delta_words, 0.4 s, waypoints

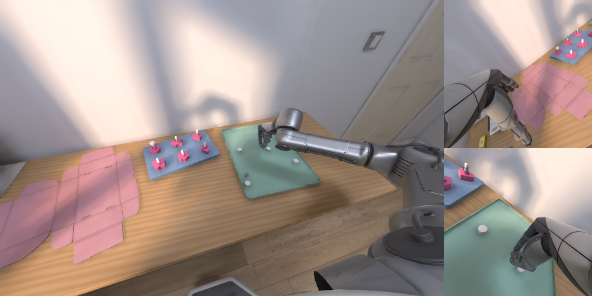R 194 541 580, 0 100 1, -27 -1 96, 2, tips 16 37 134, 18 63 136, 7 47 74, -11 44 65. L -566 270 106, 0 100 0, 26 0 -97, 104, tips 9 10 133, 25 -112 135, 7 -113 135, -11 -113 131. Base. Head -15 44. Camera 596, 0 70 71, 100 0 0

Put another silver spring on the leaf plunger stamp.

R left 76 up 61 near 2 tipaway 0 close 2t501506499i501494498m500501497r500501498 L right 0 B500500500
